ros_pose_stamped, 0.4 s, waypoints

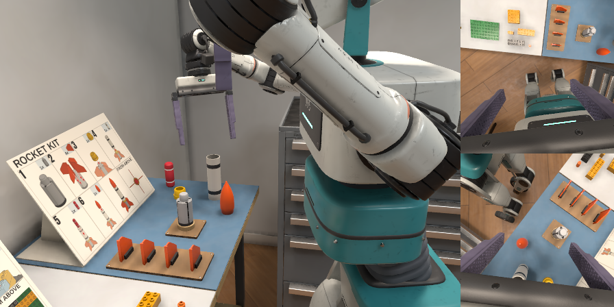R 357 -308 242, -10 32 -94, 97 24 -2, 128. L 302 49 472, 0 0 -100, 0 -100 0, 128. Base. Camera 292 736 590, 0 -93 -35, -100 1 -3
right_pose: {position: {x: 0.3570, y: -0.3082, z: 0.2417}, orientation: {x: -0.607, y: -0.776, z: -0.098, w: 0.139}}
right_gripper: {position: 0.1280}
left_pose: {position: {x: 0.3017, y: 0.0487, z: 0.4718}, orientation: {x: 1.000, y: 0.001, z: 0.000, w: 0.000}}
left_gripper: {position: 0.1280}
base: {forward: 0.0000, left: 0.0000, turn_left: 0.000}

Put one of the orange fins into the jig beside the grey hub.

right_pose: {position: {x: 0.3870, y: -0.1941, z: 0.2125}, orientation: {x: -0.599, y: -0.801, z: -0.001, w: 0.000}}
left_pose: {position: {x: 0.3016, y: 0.0537, z: 0.4720}, orientation: {x: 1.000, y: 0.001, z: 0.000, w: 0.001}}
base: {forward: -0.0003, left: 0.0000, turn_left: 0.000}
